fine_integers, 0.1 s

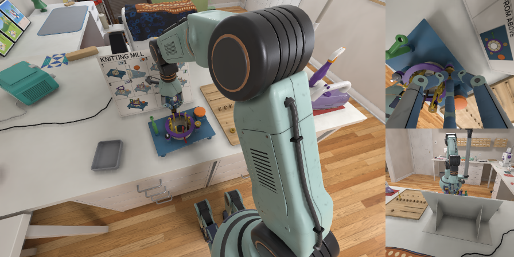R 517 139 140, 0 1 -100, 47 -88 -1, 8, tips 0 -12 147, 10 6 146, -10 6 147. Camera 50 189 642, 53 -16 -83, -30 -96 0
51694,13853,14049,-30436,-7525,34,798,0,-1204,14680,1047,551,14649,-1038,620,14682

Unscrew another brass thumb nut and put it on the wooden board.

51701,13843,14003,-31355,239,106,780,0,-1124,14601,1069,549,14694,-1044,639,14703
